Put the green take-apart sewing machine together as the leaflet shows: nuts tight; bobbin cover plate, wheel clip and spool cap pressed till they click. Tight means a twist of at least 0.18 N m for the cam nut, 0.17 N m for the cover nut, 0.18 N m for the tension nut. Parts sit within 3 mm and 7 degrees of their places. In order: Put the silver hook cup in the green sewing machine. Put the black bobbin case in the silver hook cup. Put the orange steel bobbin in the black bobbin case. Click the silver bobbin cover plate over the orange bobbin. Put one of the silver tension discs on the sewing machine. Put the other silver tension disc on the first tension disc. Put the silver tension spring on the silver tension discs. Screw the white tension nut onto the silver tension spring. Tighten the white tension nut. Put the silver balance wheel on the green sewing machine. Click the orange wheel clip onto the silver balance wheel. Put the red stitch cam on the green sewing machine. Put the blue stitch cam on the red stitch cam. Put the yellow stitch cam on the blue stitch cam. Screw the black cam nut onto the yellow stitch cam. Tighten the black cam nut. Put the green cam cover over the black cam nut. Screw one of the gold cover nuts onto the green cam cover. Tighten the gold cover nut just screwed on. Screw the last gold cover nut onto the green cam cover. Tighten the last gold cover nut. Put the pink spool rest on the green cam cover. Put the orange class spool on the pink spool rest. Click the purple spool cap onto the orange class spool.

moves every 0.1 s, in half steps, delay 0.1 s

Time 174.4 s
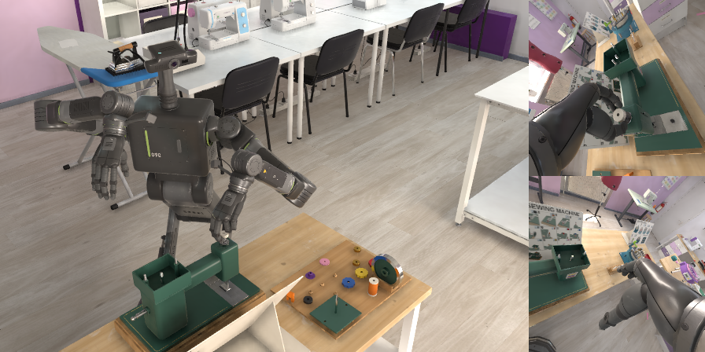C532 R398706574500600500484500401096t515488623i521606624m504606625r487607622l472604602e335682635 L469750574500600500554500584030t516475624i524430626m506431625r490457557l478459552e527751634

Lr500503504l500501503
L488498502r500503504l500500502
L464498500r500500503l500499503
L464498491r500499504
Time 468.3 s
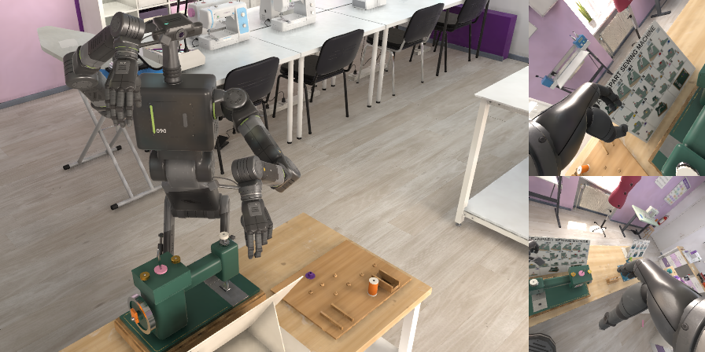C532 R413654581500600500493500400096t515488623i521606624m504606625r487607622l472604602e361649645 L492746550497600496473504596037t515479625i524426625m506428625r490460566l479461559e514737637

L602544543498496500500
L600544543500496500500t500502500
L602546543500496500500
L601546541500496500500
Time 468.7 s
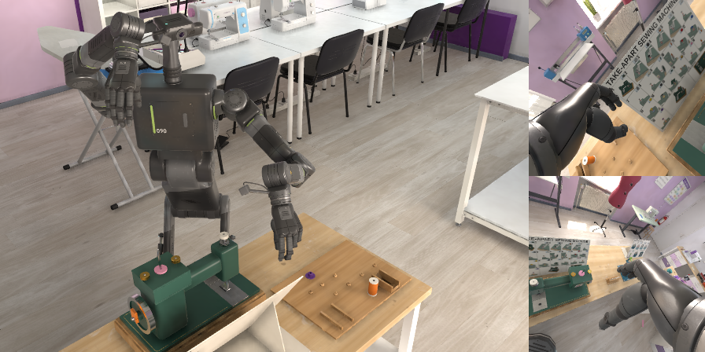C532 R413654581500600500493500400096t515488623i521606624m504606625r487607622l472604602e361649645 L513756559497600495470504595037t515479624i524427625m506427625r490460566l479461559e527742651

L603548541
L601546539502498498500
L601548539502498498500
L601548537504496499500
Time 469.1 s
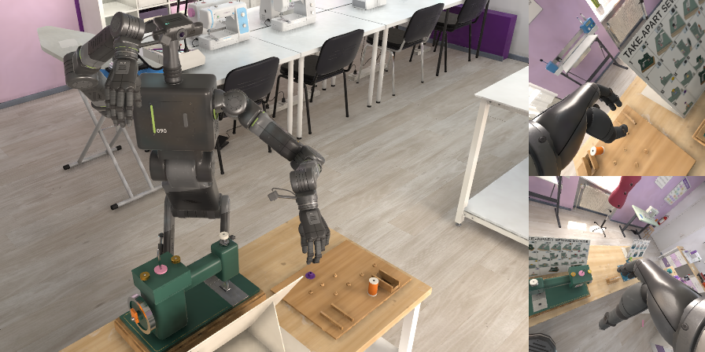C532 R413654581500600500493500400096t515488623i521606624m504606625r487607622l472604602e361649645 L534766566497600495469504595037t515479624i524427625m506427625r490460566l479461559e537742665

L603550537
L602548535502498498500
L602550533
L600550531504500497500
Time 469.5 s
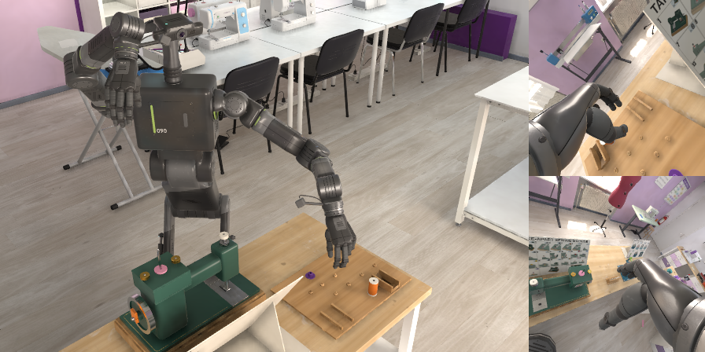C532 R413654580500600500493500400096t515488623i521606624m504606625r487607622l472604602e361649645 L555776573498600497467502595037t515479624i524427625m506427625r490460566l479461559e542741674

L602554531504498497500
L599554527504498497500
L595556526
L580554522502500498500
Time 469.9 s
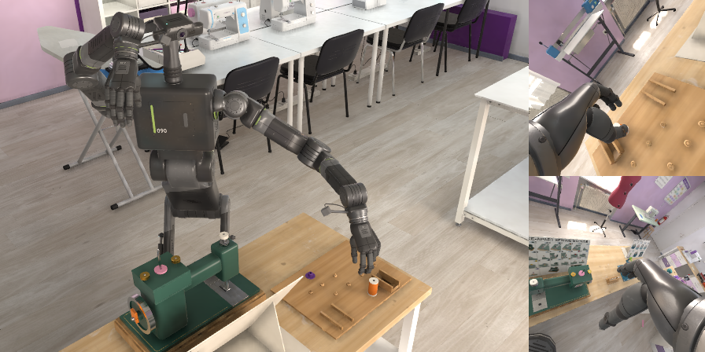C532 R413654581500600500493500400096t515488623i521606624m504606625r487607622l472604602e361649645 L575787579499600499467500594037t515479624i524427625m506427625r490460566l479461559e543740676

L563550517
L538544510
L517536505
L503520504
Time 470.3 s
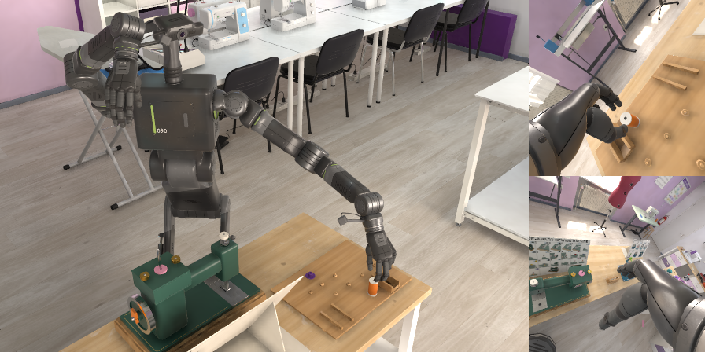C532 R413654580500600500493500400096t515488623i521606624m504606625r487607622l472604602e360649645 L587798581499600500467499594037t515479624i524427625m506427625r490460566l479461559e541741671

hold
hold
hold
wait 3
L496496501
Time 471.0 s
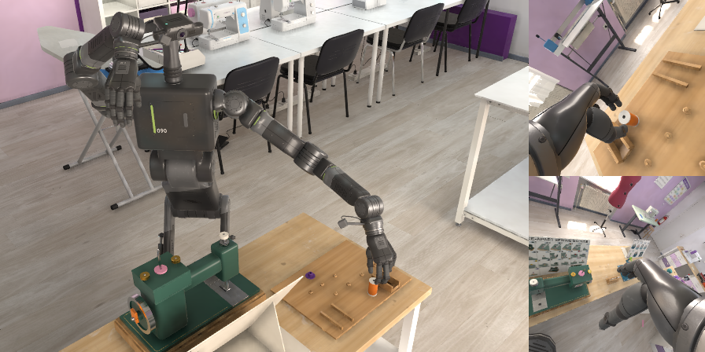C532 R413654580500600500493500400096t515488623i521606624m504606625r487607622l472604602e360649645 L587800581500600500467500594037t515479624i524427625m506427625r490460566l479461559e540741670

hold
hold
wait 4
L497504505
L497514505
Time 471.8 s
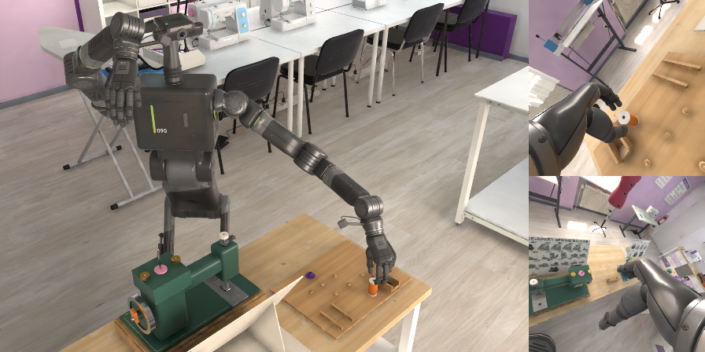C532 R413654580500600500493500400096t515488623i521606624m504606625r487607622l472604602e360649645 L587800581500600500467500594037t515479624i524427625m506427625r490460566l479461559e540741670

L497524505
L496524503
L496522503
L496514503
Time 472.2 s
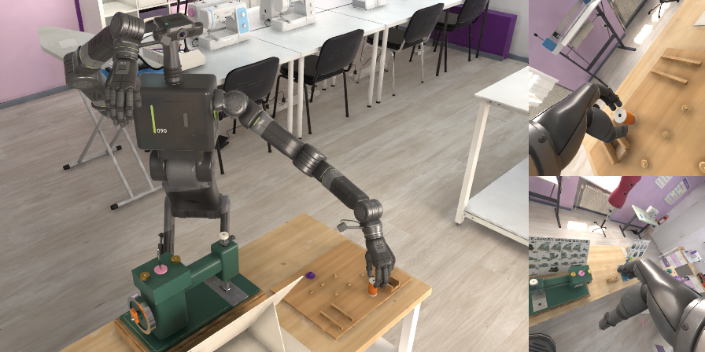C532 R413654580500600500493500400096t515488623i521606624m504606625r487607622l472604602e360649645 L587804581499600500467500594037t515479624i524427625m506427625r490460566l479461559e539743669

L498506502
hold
hold
hold
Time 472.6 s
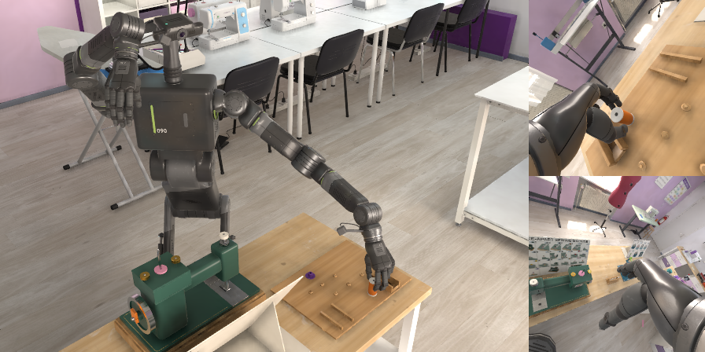C532 R413654580500600500493500400096t515488623i521606624m504606625r487607622l472604602e360649645 L587807581500600500467500594037t515479624i524427625m506427625r490460566l479461559e538743668

Lt500494500i500505500m500505500
Lt500489500i500511500m500510500
Lt500495500i500502500m500502500r500500499
Lt500499500i500501500m500501500
Lt500496499i499503499m500502499
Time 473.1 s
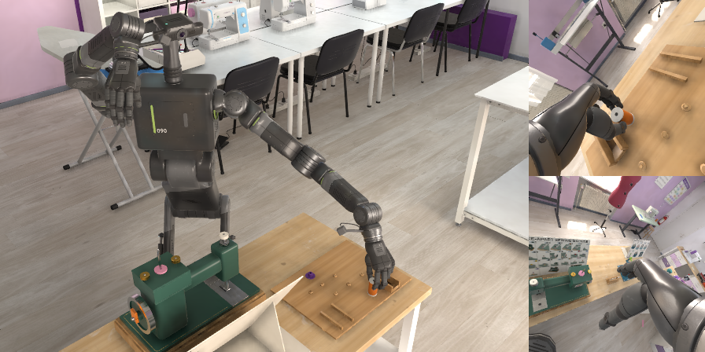C532 R413654580500600500493500400096t515488623i521606624m504606625r487607622l472604602e360649645 L587807581500600500467500594026t515473625i524433625m506432625r490460566l479461559e538743668

Lt501488497i499508498m500507498r500500498l500500498
Lt502481494i499511497m500510497r500500497
Lt502480494l501500497
Lr500500497
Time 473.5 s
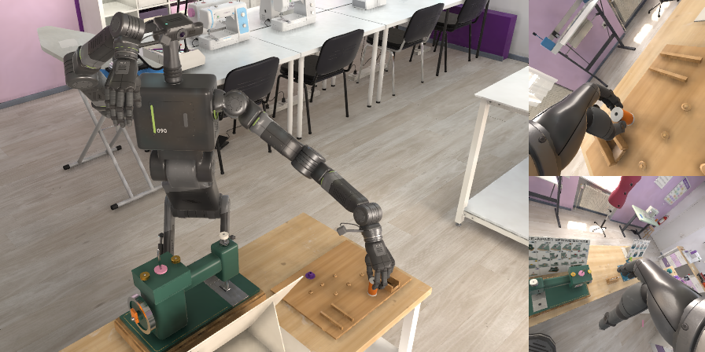C532 R413654580500600500493500400096t515488623i521606624m504606625r487607622l472604602e360649645 L587807581500600500467500594022t515471624i524434625m506435625r490460564l479461557e538743668

Li498510497r500500497l501499498
Ll500500498
Lr500500497l500500498
Ll500500498
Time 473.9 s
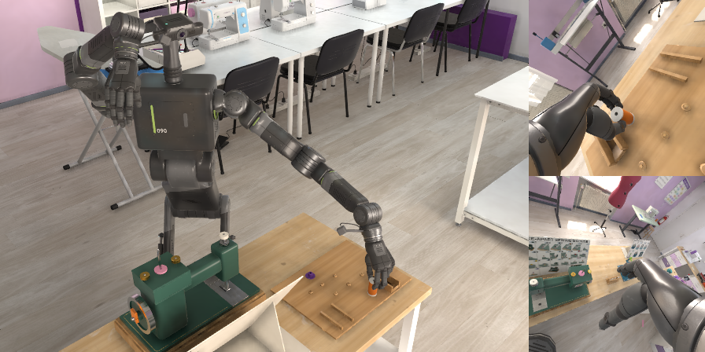C532 R413654580500600500493500400096t515488623i521606624m504606625r487607622l472604602e360649645 L587807581500600500467500594022t515471624i524434625m507435625r490460560l479461554e538743668

L496494503
L494482503r500499498l500499498
L488466502
L469454497
L446448492498502500500r500499498l500499499
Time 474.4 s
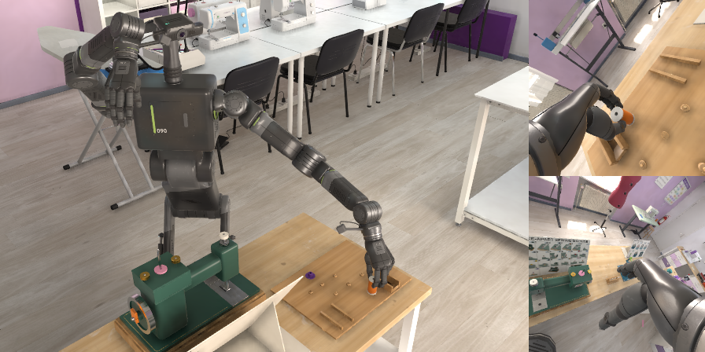C532 R413654580500600500493500400096t515488623i521606624m504606625r487607622l472604602e360649645 L586804581500600500467500594022t515471624i524434625m507435625r490460558l479460552e539743670

L427440487496502503500e520492535
L415432485497504505500
L412428481497504505500r499498499
L412424479497504507500
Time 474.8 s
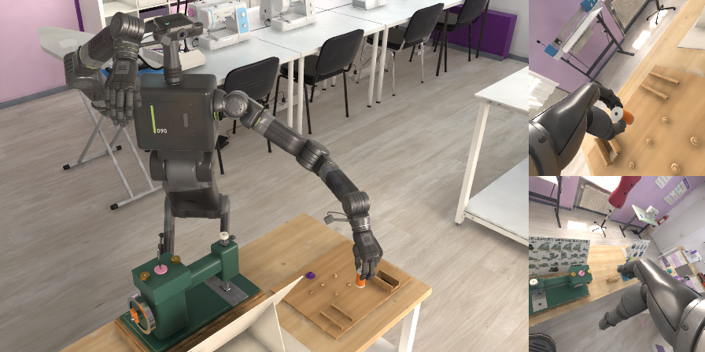C532 R413654581500600500493500400096t515488623i521606624m504606625r487607622l472604602e361649645 L574793579499600498468501595022t515471624i524434625m507435625r490459556l478459551e542742677

L413422477495504507500
L413422477495506507500
L415422475495506505500
L417420472497506505500
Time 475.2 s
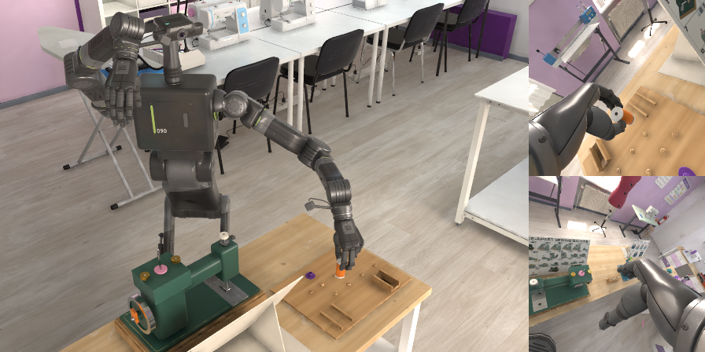C532 R413654580500600500493500400096t515488623i521606624m504606625r487607622l472604602e361649645 L556779574495600495471503596022t515471624i524434625m507435625r490457556l478459551e543740677

L417420470497506505500
L417420470497506505500
L416422468497504505500
L418424468497504505500
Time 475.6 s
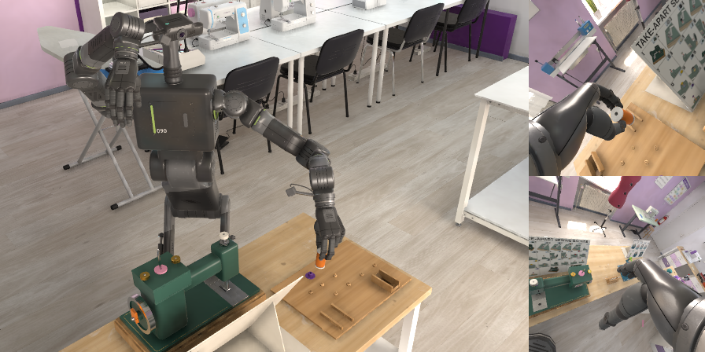C532 R413654580500600500493500400096t515488623i521606624m504606625r487607622l472604602e361649645 L540763568492599493474505597022t515471624i524434625m507435625r490457556l478459551e541739670

L416424466496504503500
L414426467496504503500
L412428465498504500500
L410430465500504500500
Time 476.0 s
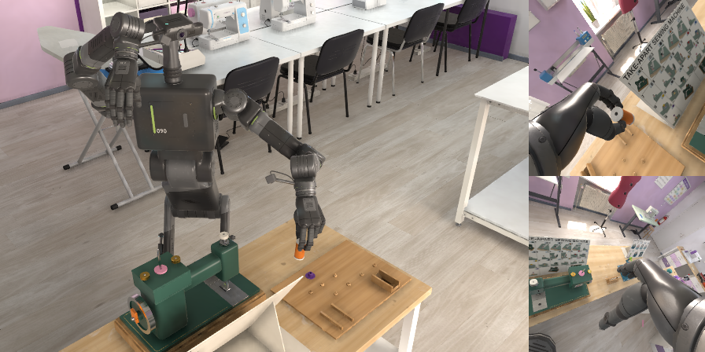C532 R413654580500600500493500400096t515488623i521606624m504606625r487607622l472604602e361649645 L523749561490599491477506597022t515471624i524434625m507435625r490457556l478459551e536737658

L408434466500504500500
L406436466
L404442466500502498500
L398444467501502496500
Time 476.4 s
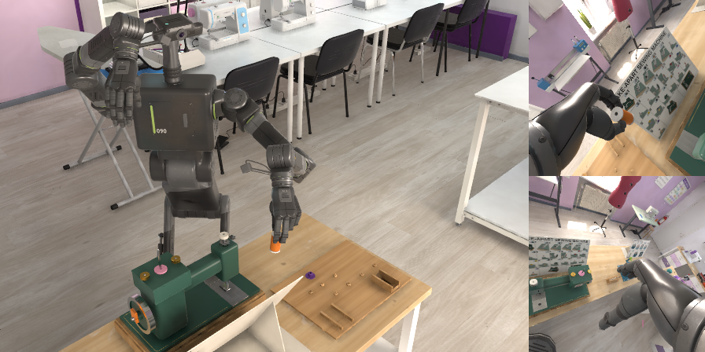C532 R413654580500600500493500400096t515488623i521606624m504606625r487607622l472604602e361649645 L508737554489599491479506598022t515471624i524434625m507435625r490457556l478459551e526733644

L396452469
L392456470501500496500
L391462472503500495500
L389466475503500495500
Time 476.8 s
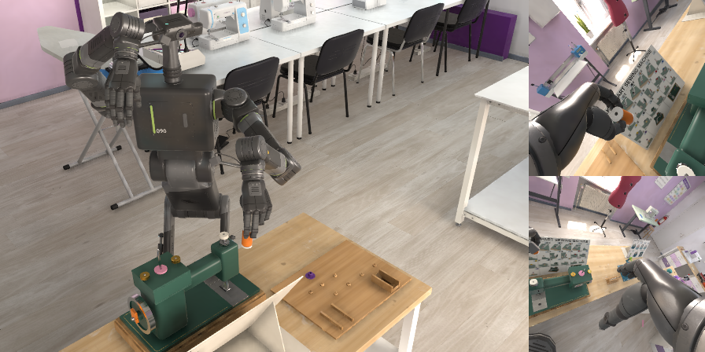C532 R413654580500600500493500400096t515488623i521606624m504606625r487607622l472604602e361649645 L485726546492599493480505598022t515471624i524434625m507435625r490457556l478459551e512726631

L387470477503500495500
L385474479503500493500
L384478481503498495500
L384482483503498495500
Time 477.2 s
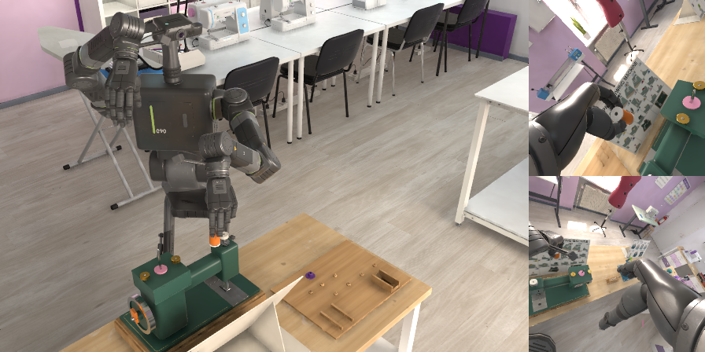C532 R413654580500600500493500400096t515488623i521606624m504606625r487607622l472604602e361649645 L463721541495600496480503598022t515471624i524434625m507435625r490457556l478459551e495718622

L387486487503500495500
L391490488503500495500
L402494493501500496500
L418496494
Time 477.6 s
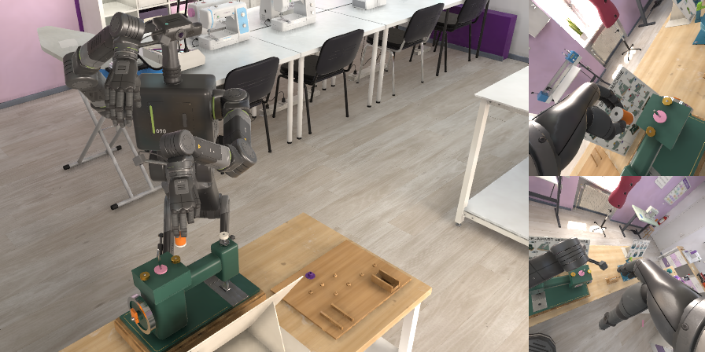C532 R413654580500600500493500400096t515488623i521606624m504606625r487607622l472604602e361649645 L441718538498600499479500598022t515471624i524434625m507435625r490457556l478459551e476710618

L443502499500500498500
L465504499
L484506502
hold
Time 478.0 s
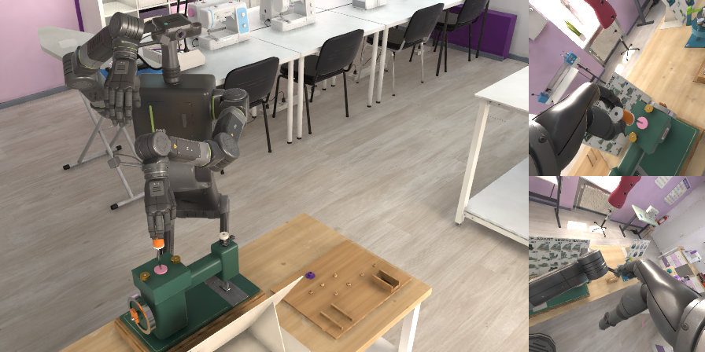C532 R412654581501600500493500400096t515488623i521606624m504606625r487607622l472604602e361649645 L428719536500600500479500598022t515471624i524434625m507435625r490457556l478459551e465705618

hold
hold
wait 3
L502498502
hold
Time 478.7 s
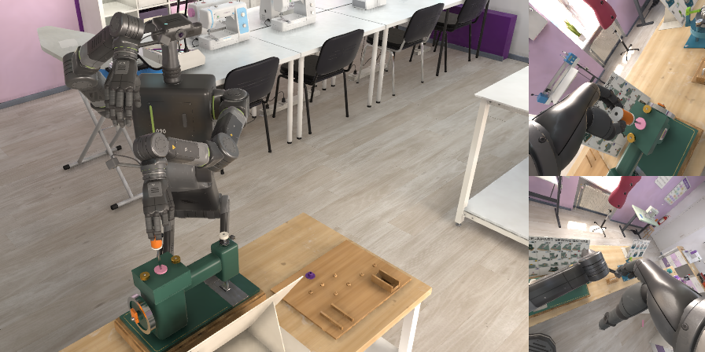C532 R413654580501600500493500400096t515488623i521606624m504606625r487607622l472604602e361649645 L428720536500600500479500598022t515471624i524434625m507435625r490457556l478459551e465706619

hold
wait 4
L501500504
L501504506
L501508506
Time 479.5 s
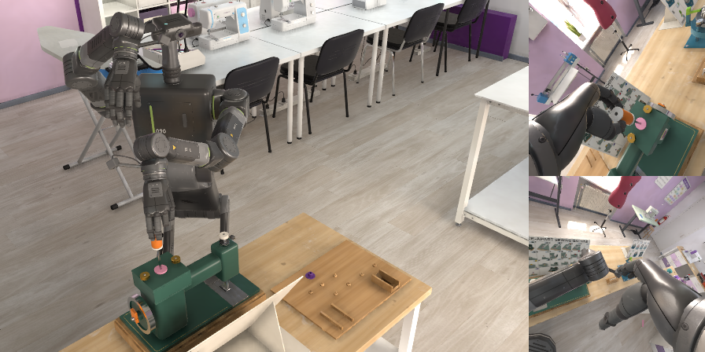C532 R413654580501600500493500400096t515488623i521606624m504606625r487607622l472604602e361649645 L428720536500600500479500598022t515471624i524434625m507435625r490457556l478459551e465706619

L501508504
L500508502e504498497
L498506502
L499506504
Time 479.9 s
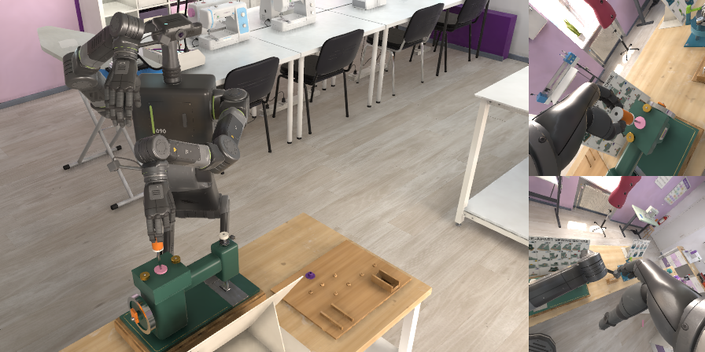C532 R413654580501600500493500400096t515488623i521606624m504606625r487607622l472604602e361649645 L428722537500600500479500598022t515471624i524434625m507435625r490457556l478459551e466707618

L499506504
L501508504
L500506502
L500506502
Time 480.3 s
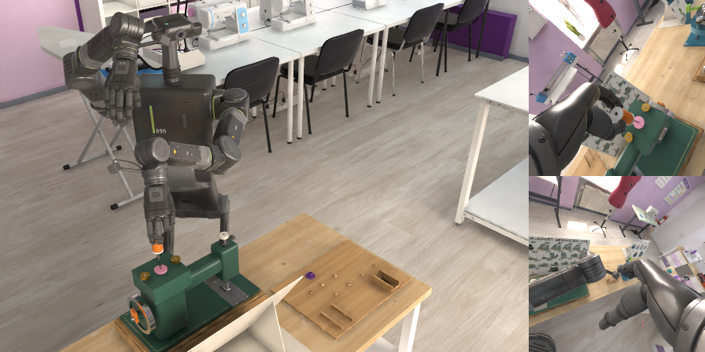C532 R413654580501600500493500400096t515488623i521606624m504606625r487607622l472604602e361649645 L428723537500600500479500598022t515471624i524434625m507435625r490457556l478459551e467708618

hold
hold
hold
L501510504
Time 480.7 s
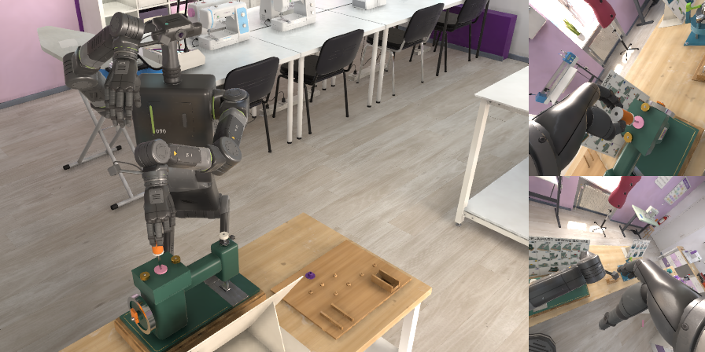C532 R413654580501600500493500400096t515488623i521606624m504606625r487607622l472604602e361649645 L428725537500600500479500598022t515471624i524434625m507435625r490457556l478459551e467709618

L501522504
L500536502
L500538502
L500540502
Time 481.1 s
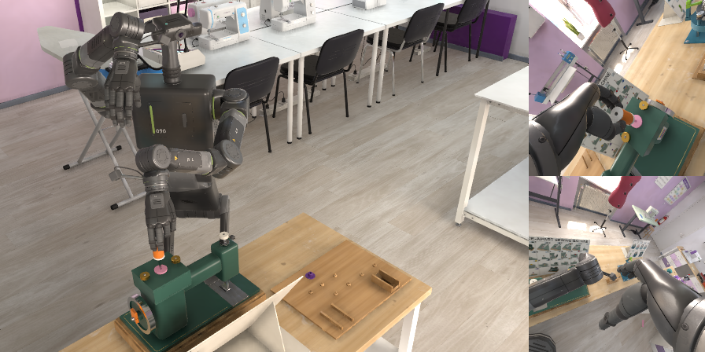C532 R413654581501600500493500400096t515488623i521606624m504606625r487607622l472604602e361649645 L428730537500600500479500598022t515471624i524434625m507435625r490457556l478459551e467712619

L501534504
L499528504
L499522504
L498516502
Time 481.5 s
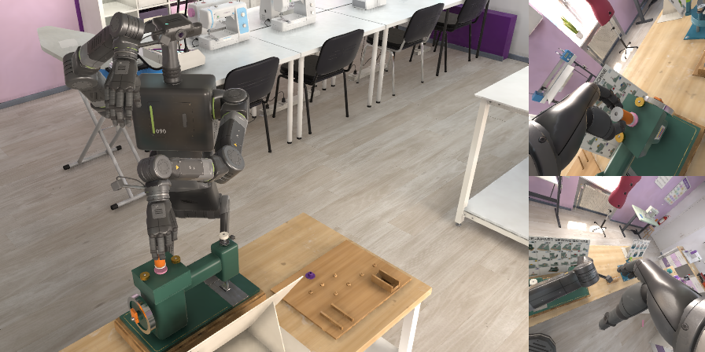C532 R413654580501600500493500400096t515488623i521606624m504606625r487607622l472604602e361649645 L428737537500600500479500598022t515471624i524434625m507435625r490457556l478459551e469717619

L500510502
hold
hold
hold
